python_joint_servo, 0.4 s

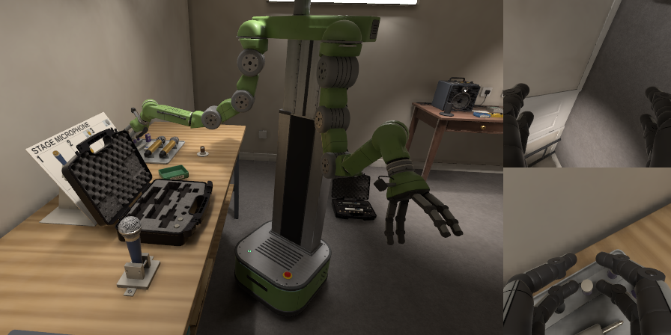R joints 56 12 34 56 -4 -70 141, 376 -781 65, 9 -73 -68, -99 -12 0, 21, tips 18 -19 147, 18 18 147, -18 18 147, -18 -19 147. L joints 52 5 15 115 145 109 155, 408 611 174, 45 56 -70, -28 -65 -71, 126, tips 18 74 147, 18 -74 147, -18 -74 147, -18 74 147. Torso joints 643. Base. Camera 1061 648 590, -69 -58 -44, -66 76 3
right.servo_j([0.974, 0.201, 0.589, 0.978, -0.062, -1.222, 2.458])
right.gripper.move(0.021)
right.move_thumb(0.018, -0.019, 0.147)
right.move_index(0.018, 0.018, 0.147)
right.move_middle(-0.018, 0.018, 0.147)
right.move_ring(-0.018, -0.019, 0.147)
left.servo_j([0.907, 0.091, 0.263, 2.013, 2.537, 1.903, 2.708])
left.gripper.move(0.126)
left.move_thumb(0.018, 0.074, 0.147)
left.move_index(0.018, -0.074, 0.147)
left.move_middle(-0.018, -0.074, 0.147)
left.move_ring(-0.018, 0.074, 0.147)
torso.move(0.643)
base.move(0.000, 0.000, 0.000)

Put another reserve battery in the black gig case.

right.gripper.move(0.005)
right.move_thumb(0.018, -0.010, 0.147)
right.move_index(0.018, 0.010, 0.147)
right.move_middle(-0.018, 0.011, 0.147)
right.move_ring(-0.018, -0.012, 0.147)
